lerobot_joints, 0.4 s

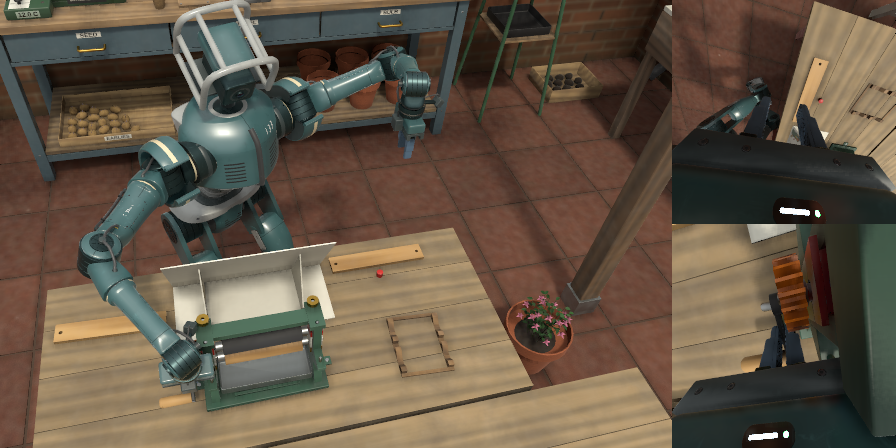R joints 106 60 -121 67 -66 94 -147, 455 -456 105, -28 16 -95, 50 87 0, 7. L joints 129 67 -99 107 -67 111 -76, 377 329 315, 0 0 -100, 87 -49 0, 38. Torso joints 346. Base. Camera 1142 -741 1372, -47 50 -73, 69 72 5
{"right_j1.pos": 106.2, "right_j2.pos": 59.6, "right_j3.pos": -120.7, "right_j4.pos": 66.9, "right_j5.pos": -65.6, "right_j6.pos": 94.0, "right_j7.pos": -147.0, "right_grip.pos": 6, "left_j1.pos": 128.6, "left_j2.pos": 66.5, "left_j3.pos": -98.6, "left_j4.pos": 106.5, "left_j5.pos": -66.9, "left_j6.pos": 111.3, "left_j7.pos": -76.4, "left_grip.pos": 35, "t1.pos": 346.4, "forward.pos": 0.0, "left.pos": 0.0, "turn_left.pos": 0.0}

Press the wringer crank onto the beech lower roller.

{"right_j1.pos": 106.4, "right_j2.pos": 61.1, "right_j3.pos": -120.6, "right_j4.pos": 66.9, "right_j5.pos": -66.0, "right_j6.pos": 94.2, "right_j7.pos": -148.3, "right_grip.pos": 0, "left_j1.pos": 128.7, "left_j2.pos": 66.6, "left_j3.pos": -98.6, "left_j4.pos": 106.7, "left_j5.pos": -66.8, "left_j6.pos": 111.3, "left_j7.pos": -76.2, "left_grip.pos": 35, "t1.pos": 346.6, "forward.pos": 0.1, "left.pos": 0.1, "turn_left.pos": 0.0}
